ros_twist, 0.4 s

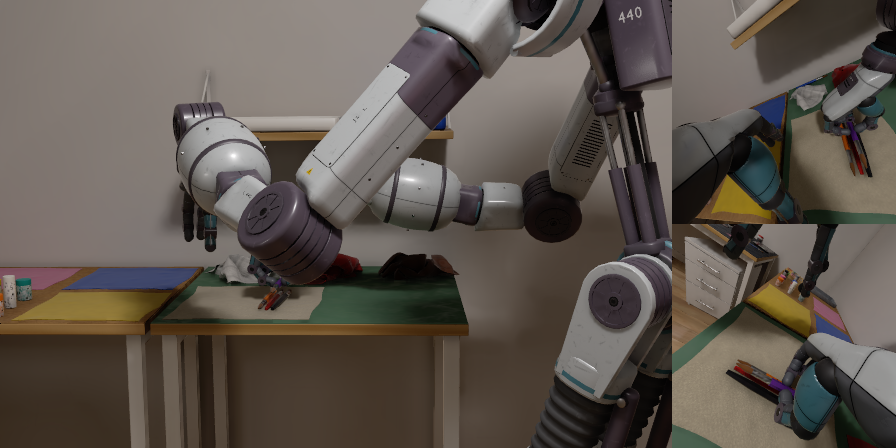R 684 72 791, 0 -1 -100, 83 56 0, 0, tips 24 43 133, 27 71 135, 9 56 79. L 706 245 913, 1 0 -100, -89 46 -1, 119, tips 21 13 152, 30 -130 154, 6 -130 154. Base. Camera -784 1398 1202, 69 -71 -14, -72 -70 -1

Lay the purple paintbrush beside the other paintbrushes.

right_twist: {linear: {x: 0.000, y: 0.001, z: -0.013}, angular: {x: 0.00, y: 0.00, z: 0.00}}
right_gripper: {position: 0.000}
right_thumb: {thumb_x: 0.000, thumb_y: 0.000, thumb_z: 0.000}
right_index: {index_x: 0.000, index_y: 0.000, index_z: 0.000}
right_middle: {middle_x: 0.000, middle_y: 0.000, middle_z: 0.000}
left_twist: {linear: {x: 0.000, y: 0.000, z: 0.000}, angular: {x: 0.00, y: 0.00, z: 0.00}}
left_gripper: {position: 0.119}
left_thumb: {thumb_x: 0.000, thumb_y: 0.000, thumb_z: 0.000}
left_index: {index_x: 0.000, index_y: 0.000, index_z: 0.000}
left_middle: {middle_x: 0.000, middle_y: 0.000, middle_z: 0.000}
cmd_vel: {linear: {x: 0.000, y: 0.000}, angular: {z: 0.000}}
